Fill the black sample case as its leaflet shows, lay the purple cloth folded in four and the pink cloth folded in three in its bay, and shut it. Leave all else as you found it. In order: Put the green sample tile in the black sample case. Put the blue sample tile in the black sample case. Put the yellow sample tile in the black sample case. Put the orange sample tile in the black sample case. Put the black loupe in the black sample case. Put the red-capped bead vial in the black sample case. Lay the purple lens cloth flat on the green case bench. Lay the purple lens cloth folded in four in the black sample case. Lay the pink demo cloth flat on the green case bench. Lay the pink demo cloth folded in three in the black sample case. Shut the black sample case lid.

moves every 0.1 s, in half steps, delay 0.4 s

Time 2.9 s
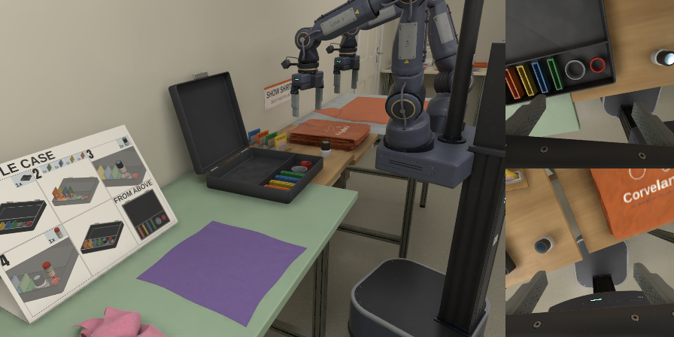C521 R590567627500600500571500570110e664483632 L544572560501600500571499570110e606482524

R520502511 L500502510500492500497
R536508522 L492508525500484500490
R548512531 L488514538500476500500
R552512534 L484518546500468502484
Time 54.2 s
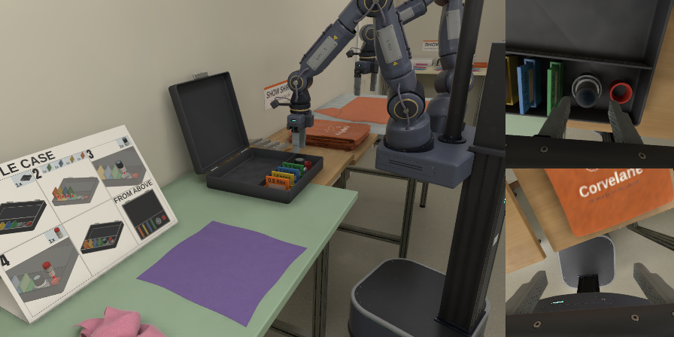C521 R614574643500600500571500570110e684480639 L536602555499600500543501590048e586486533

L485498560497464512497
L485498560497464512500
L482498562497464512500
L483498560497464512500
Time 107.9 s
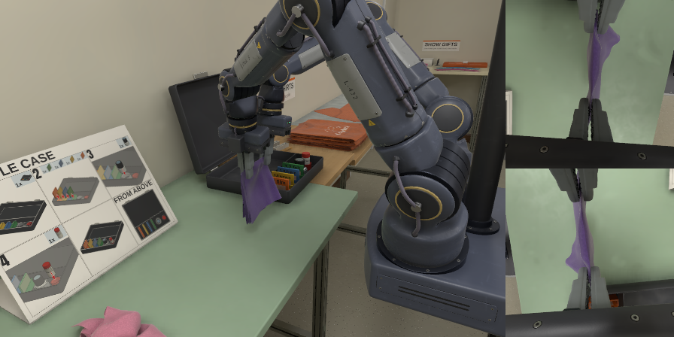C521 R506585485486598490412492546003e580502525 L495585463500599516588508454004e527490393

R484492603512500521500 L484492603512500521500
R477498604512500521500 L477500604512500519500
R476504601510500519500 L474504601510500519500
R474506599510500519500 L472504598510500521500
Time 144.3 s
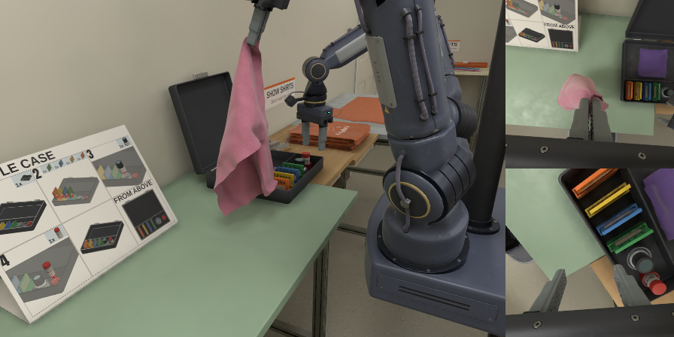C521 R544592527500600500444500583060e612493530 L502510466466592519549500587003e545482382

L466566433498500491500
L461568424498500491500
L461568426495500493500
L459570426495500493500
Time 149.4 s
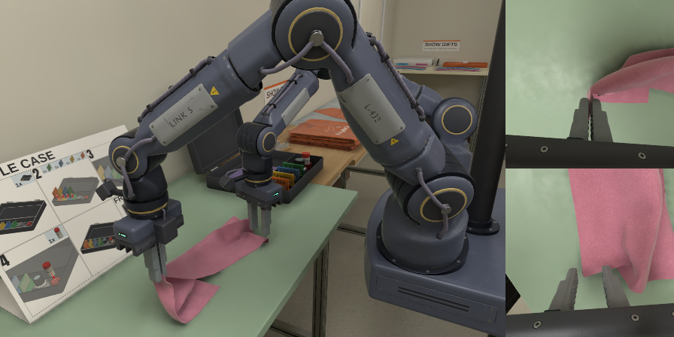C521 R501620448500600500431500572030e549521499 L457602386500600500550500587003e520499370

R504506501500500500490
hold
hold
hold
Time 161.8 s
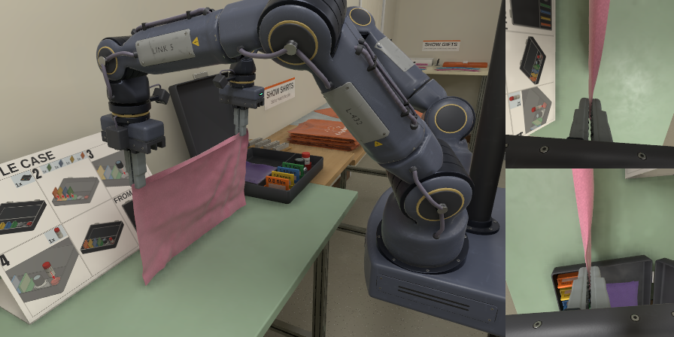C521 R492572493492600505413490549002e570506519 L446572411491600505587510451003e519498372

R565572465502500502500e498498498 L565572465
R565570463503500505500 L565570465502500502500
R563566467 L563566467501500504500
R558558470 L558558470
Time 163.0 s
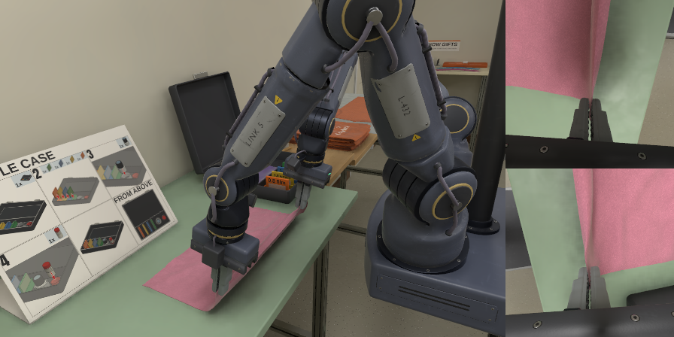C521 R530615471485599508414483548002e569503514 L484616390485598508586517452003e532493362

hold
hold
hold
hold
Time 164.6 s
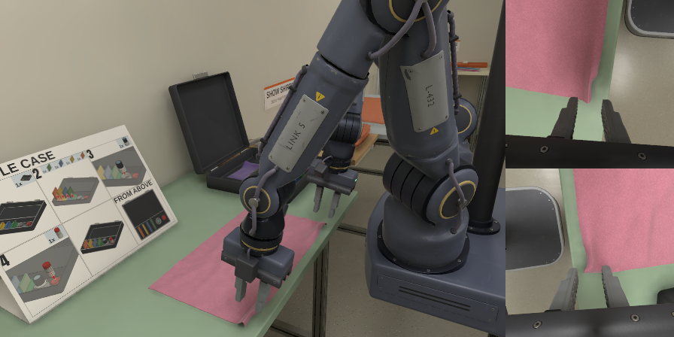C521 R542615464485598508414483548029e571499508 L497615383485598509586517452030e541489361

R439476480495534505504 L509476523503464497500
R441476479493534505500 L509476523503466497500
R439474478492534507500 L509476523501466496505
R439474480494534509500e482512482 L509476524501466496500
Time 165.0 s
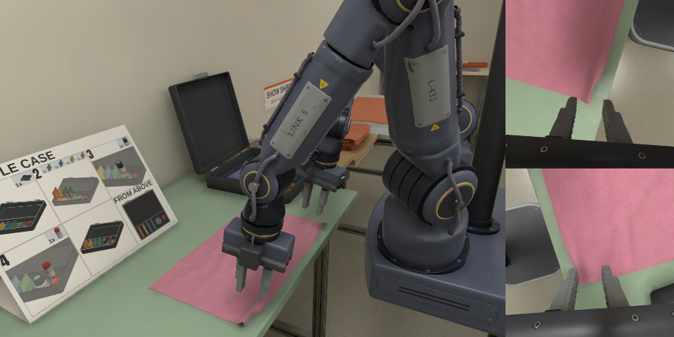C521 R533611461483598508424482563035e569500507 L497611386486599506594516468037e544487363

R437474480494536507505 L509474524501464496500
R439476478494534507500 L509476523501466496500
R439476478494534507503 L509476523503466497505
R439476480494534507500 L509476523503464497500
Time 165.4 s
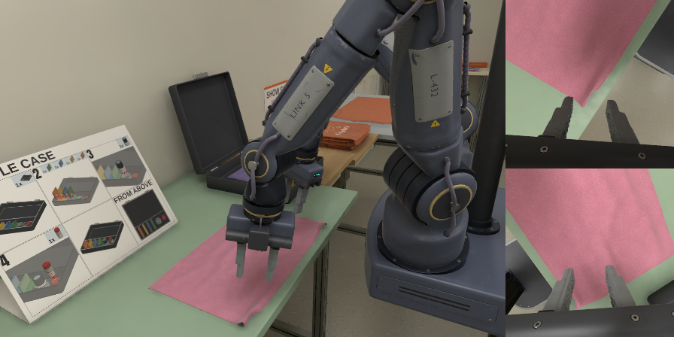C521 R519605456482598508444483581039e566501503 L499606391487599504599513495042e548485366

R441474481494534507500 L509476524501466494503
R439474480494534507500 L509474524501466494500
R439476480494532509505 L509476523501466496500
R441476481492534508500 L509476523501464496500
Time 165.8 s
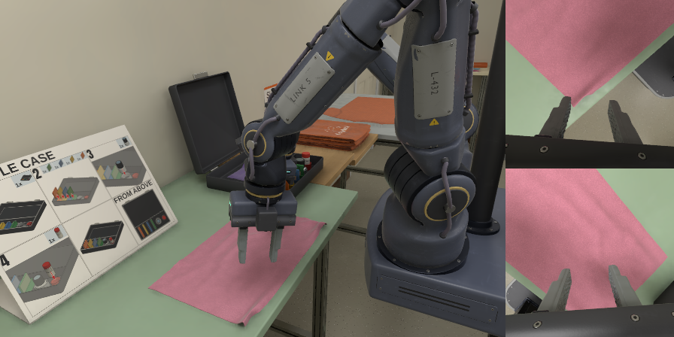C521 R504600451479597509469485594047e561504497 L501600396489599501597510522047e551484367

R441474481492534507500 L509476524503464497505
R439474480494534507500 L509476524503466497500
R439476480494534507505 L509476523501466496500
R439476478494534507500 L509474524501466496500
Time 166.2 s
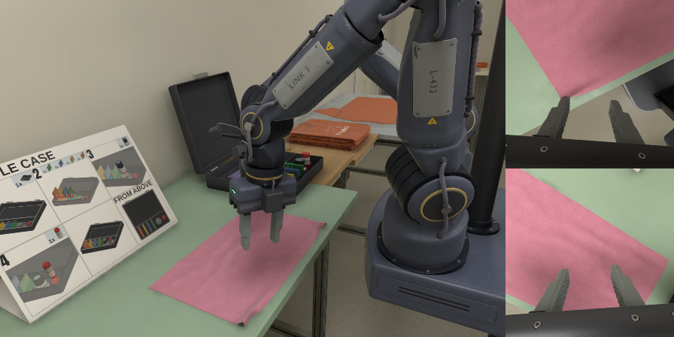C521 R490595447477597510495488599052e557507490 L502595401493600500588507547050e553483367

R439474480494534507500 L511476525501466496504
R447476482494530507500 L510478521501468496500
R452480485496526507503 L508480520503472497500
R465486490497520505500 L507486514502480498500
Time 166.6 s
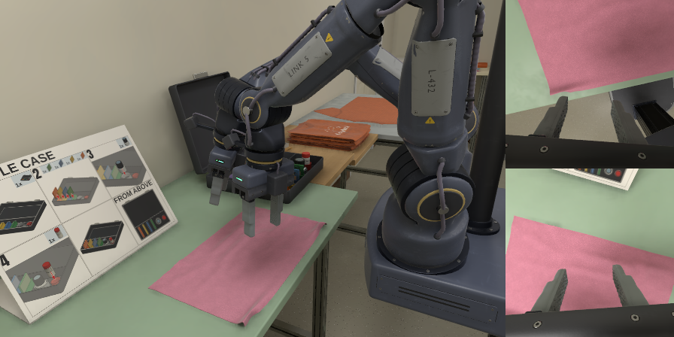C521 R477590442476596512521494598057e552513481 L503590406496600499573504569055e554483367

R477488493497514503500 L506490510500486498500
R490492498
hold
L503498503
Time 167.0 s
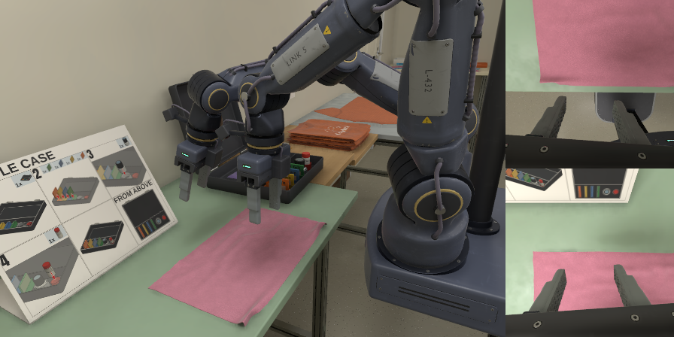C521 R464585438475596514543498590060e547522470 L505585411499600500554501584059e554483367

hold
R504502501 L502502500
R504522501 L504522499
R506546501 L506548499
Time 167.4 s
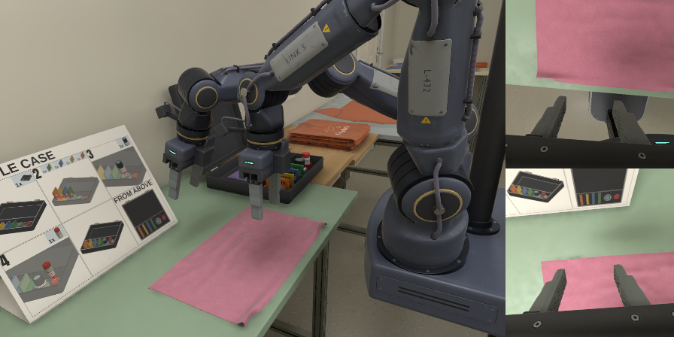C521 R461584437475596514549500587060e545526466 L505584412500600500549501587059e554483368

R508568502500502500500 L506568501
R510582502e488522516 L508582500
R510586502 L510584500502502500500
R510584500 L510584500e424532512
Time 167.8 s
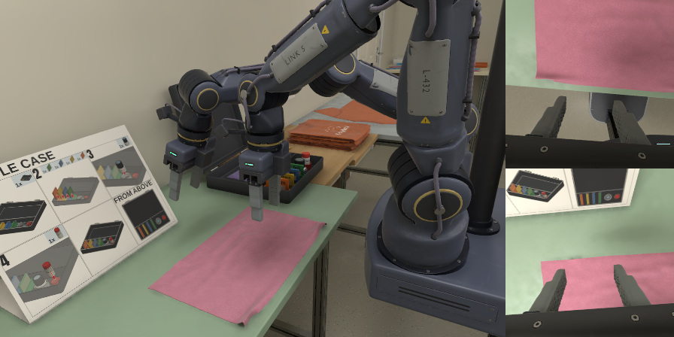C521 R461586437474596514549500587060e545527466 L505586412500600500549501587059e552483368

R510582500500502502500 L508582500
R510582500 L508580500500502500500
R508562502 L508562502
R508546502 L508548502
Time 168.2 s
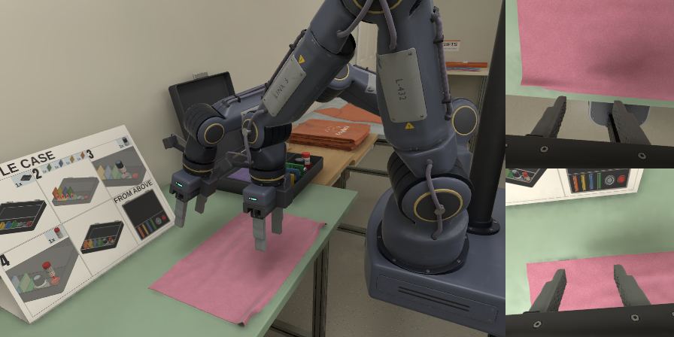C521 R462603438474596515550500587060e543531469 L506604412500600500550500587059e539487370

R506534501 L506534501
R504524501 L504524499
R502512500 L502512500
hold
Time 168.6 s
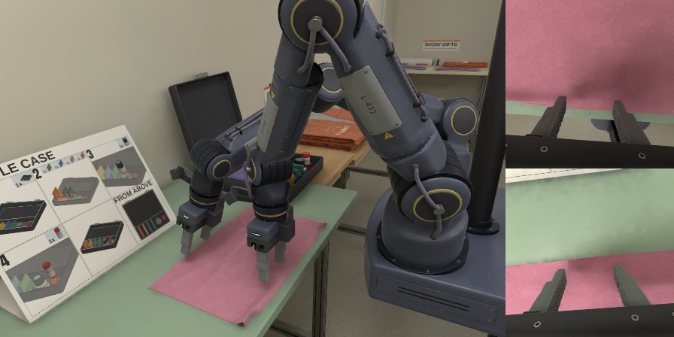C521 R463620437474595515551500586060e541537468 L508621412500600500551500586059e523495375

hold
R504506501500500500490 L500504500500500500490
hold
hold
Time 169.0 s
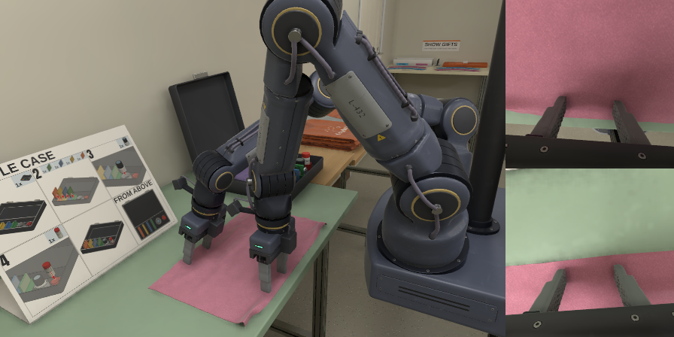C521 R464625437474595515551500586060e540539468 L508626412500600500551500586059e518497379

hold
hold
hold
R502506500498500500490 L502504500500500500490
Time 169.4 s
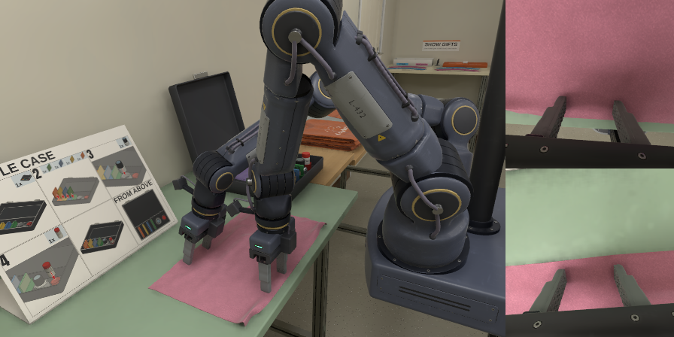C521 R464625437473595515551500586059e540539468 L508626412500600500551500586059e518498378

hold
hold
hold
hold
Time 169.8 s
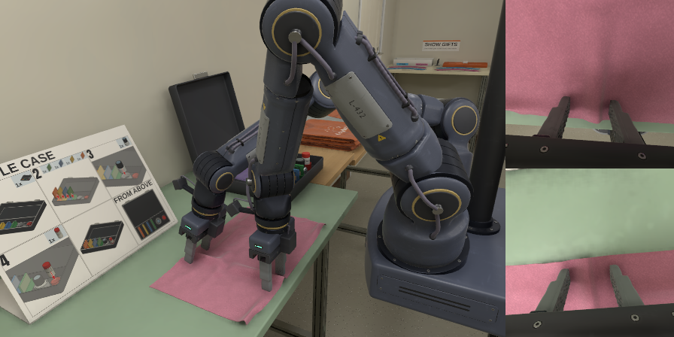C521 R464625438473595515551500586050e540539468 L508626412500600500551500586049e518498378

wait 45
R504506501500500500490 L502504498500500500490
hold
hold
hold
hold
R504506501498500500497
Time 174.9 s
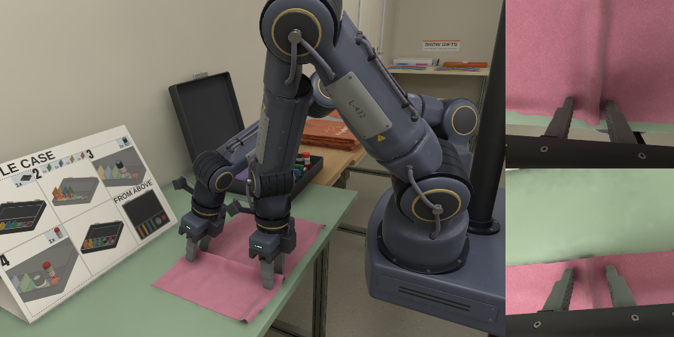C521 R464625438474595515551500586040e540539468 L508626412500600500551500586039e518498378

hold
hold
R502506500500500498492 L502504500500500500490
hold
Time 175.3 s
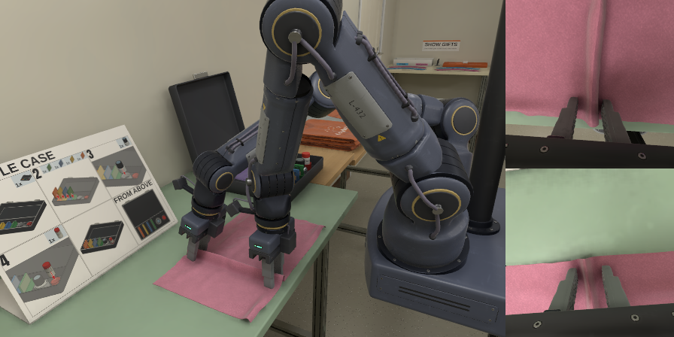C521 R464625438474595515551500586030e540539468 L508626412500600500551500586030e518498378

R504506499500500500500
hold
hold
hold
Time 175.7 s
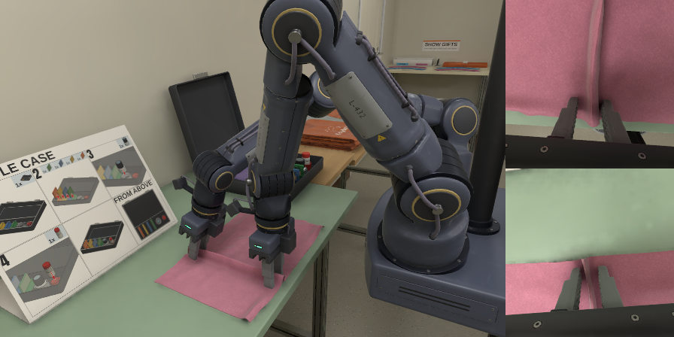C521 R464625438474595515551500586020e540539468 L508626412500600500551500586030e518498378

R504506501500500500490 L502504500500500500490
hold
hold
hold
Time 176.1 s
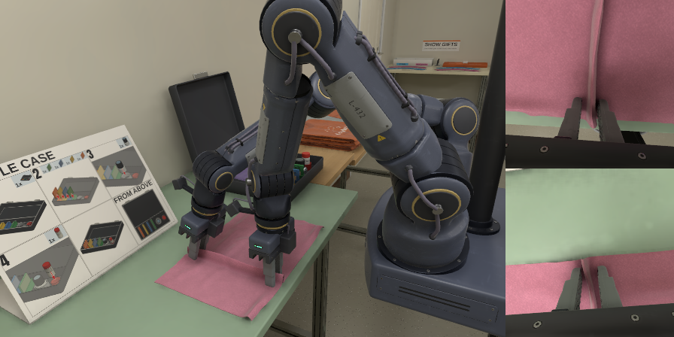C521 R464625438474595515551500586020e540539468 L508626412500600500551500586020e518498378

hold
hold
R504506501498500498495 L502504498502500500495
R504506499498500498495 L502504498502500500495
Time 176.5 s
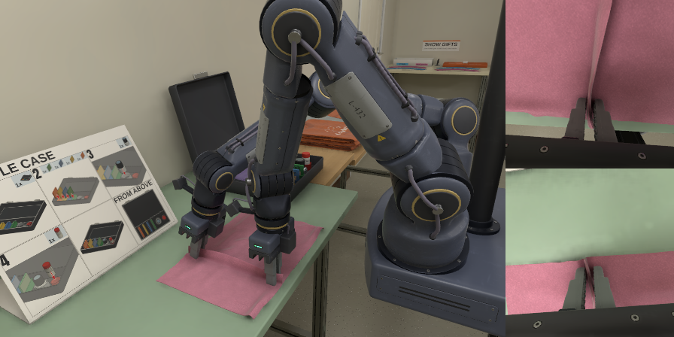C521 R464625438473595515551500586010e540539468 L508626412500600500550500586010e518498378

R504506501500500500500 L502504500500500500495
hold
hold
hold
hold
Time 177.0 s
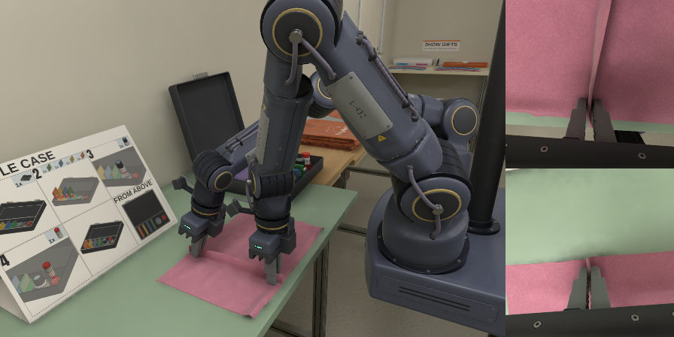C521 R464625438474595515551501586003e540539468 L508626412500600500550500586003e518498378

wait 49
R507484506 L507480508
R512460513 L509452514
R514426521 L512424519500500502500
R517406524 L515408524
R517398526e521442533 L517400526
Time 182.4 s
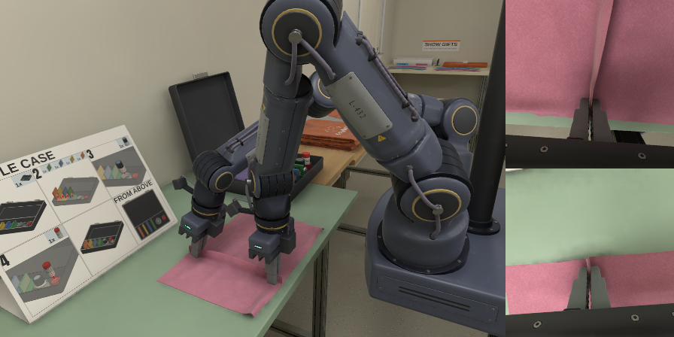C521 R464625438474595515551500586003e540539468 L508626412500600500551500586003e518498378

R516400528e523448534 L518398529
R517398532e526446532 L519398533
R521402533500502500500 L519404533500502498500
R527408545500512500500 L516408528500512498500
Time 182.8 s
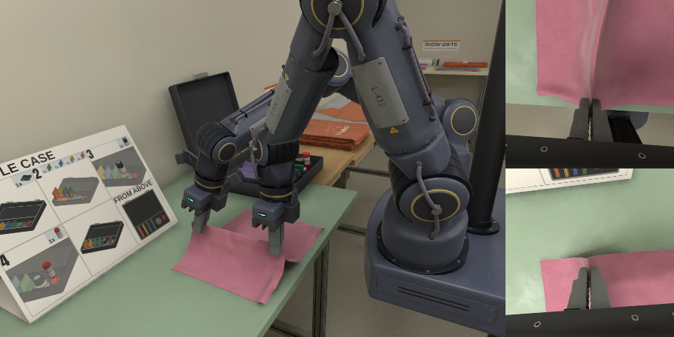C521 R466609442474595515551501586003e543528472 L510609416499600500550500586003e531490374

R533412554500522498500 L511410523500522500500
R540416562500528498500 L509414523500528500500
R543418565500532500500 L507418522500532500500
R545422565500534500500 L505422524498534500500
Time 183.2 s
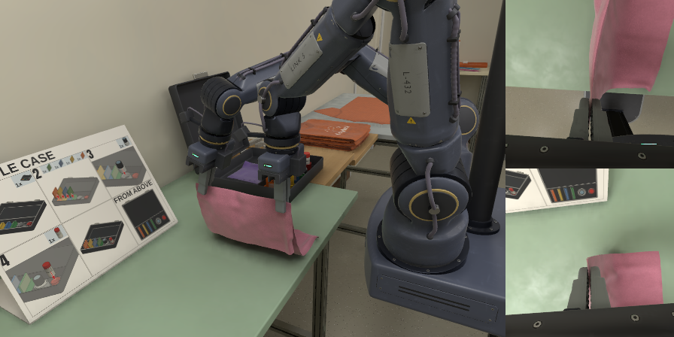C521 R470587449474595515552501585003e550516480 L514587423500600500552500585003e548484370

R549422568500536500500 L504422528498534500500
R550426572500534500500e542466532 L503426531500534500500
R550432572500534500500e542472532 L502432535500536500500
R551438575502536500500e545470528 L501442543500536502500
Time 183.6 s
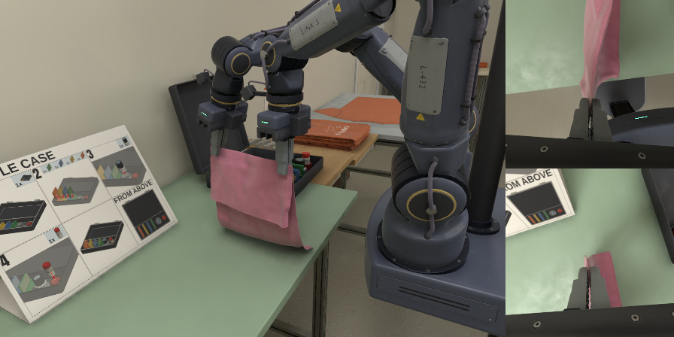C521 R478569463478595520569501572003e559504486 L515569428500600500569500572003e557482367

R551448577502534502500e549470529 L500452549499534504500
R550456579500534508500e556470533 L496462554498532508500
R548464580499534512500 L493472558499532512500
R546472580501532515500 L493480562500532516500
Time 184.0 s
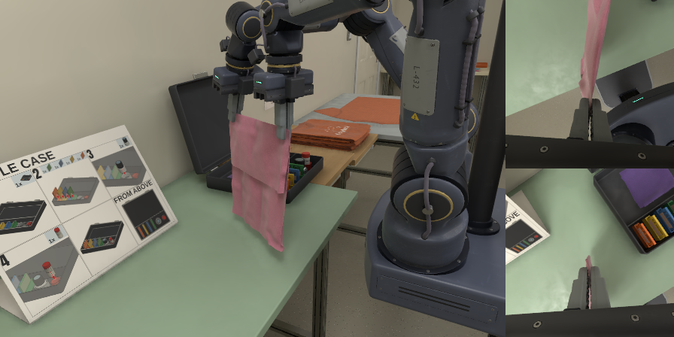C521 R489553478484595525586501551003e569496493 L515553435500600500586500551003e556482368

R548478580501532515500 L492486566500532518500
R546486580500532516500 L490492572500532516500e450512542
R546490582500532516500 L488494575502532517500e449514546
R546492582500532516500 L487496577502532517500
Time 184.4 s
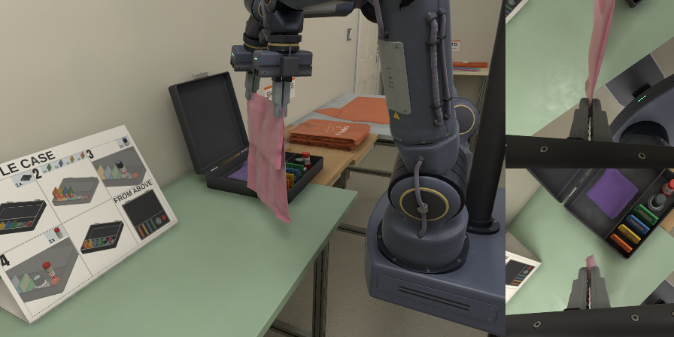C521 R499544496484594529596508527002e582489500 L514546447493600500596507528003e547483373

R546492578502532517500 L489494579500532516500
R547494576502534517500 L490494582500534518500
R547494574501532515500 L490492582502532519500
R546496571501532515500 L488492581502532517500
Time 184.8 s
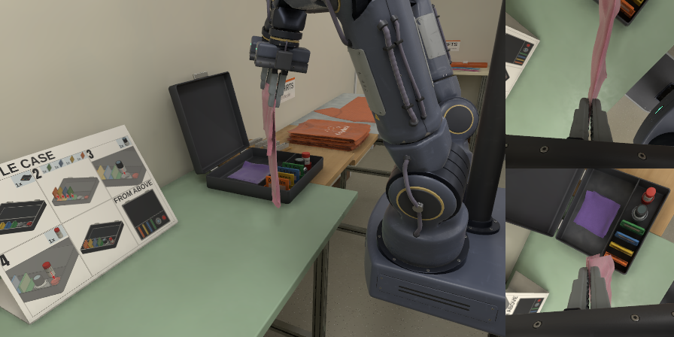C521 R509542514480592534598520504002e596485506 L511544463481598504598519504003e536485382

R542498571500532516500 L487492585500532516500
R536500567500530516500 L486492585500530516500
R533500566501528515500 L486492583502528517500
R521502562503520513500 L486496575503520515500
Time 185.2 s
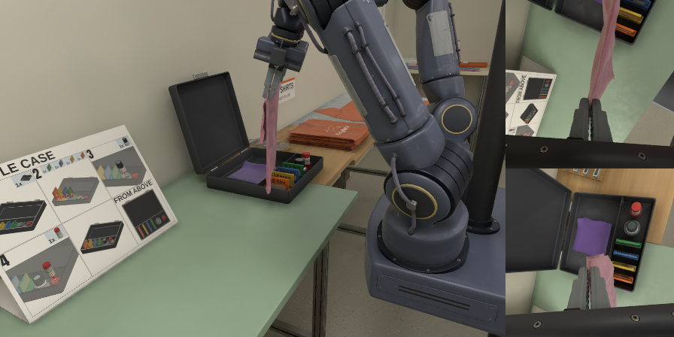C521 R519541531478589540593531480002e608482508 L508543481470595510593532480003e529488395

R509504561503514513500 L485498570503514513500
R497504563504508511500 L485502568506508511500
R490504565506502510500 L485504566506502511500
R484506562506500510500 L484506562506500510500
